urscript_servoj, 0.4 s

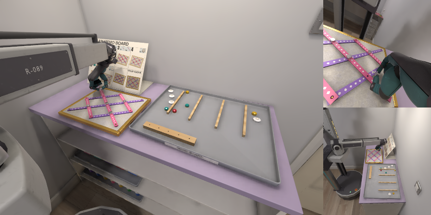R joints -27 80 257 21 -113 -131, 573 322 53, -5 -15 -99, -96 28 1, 0, tips 18 34 104, 19 60 104, 7 34 78, -8 30 71, -17 31 63. Torso joints 674. Base. Camera 124 -349 458, 69 42 -58, 51 -86 -1
servoj([-0.4794, 1.4001, 0.257, 0.3614, -1.9676, -2.2864])
rq_move(255)
set_thumb([0.018, 0.034, 0.104])
set_index([0.019, 0.060, 0.104])
set_middle([0.007, 0.034, 0.078])
set_ring([-0.008, 0.030, 0.071])
set_little([-0.017, 0.031, 0.063])
set_torso([0.674])
set_base([0.000, 0.000, 0.0000])

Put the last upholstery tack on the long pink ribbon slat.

servoj([-0.4522, 1.4261, 0.247, 0.3742, -1.9668, -2.2127])
set_thumb([0.018, 0.035, 0.103])
set_index([0.019, 0.057, 0.103])
set_middle([0.007, 0.033, 0.078])
set_ring([-0.008, 0.030, 0.070])
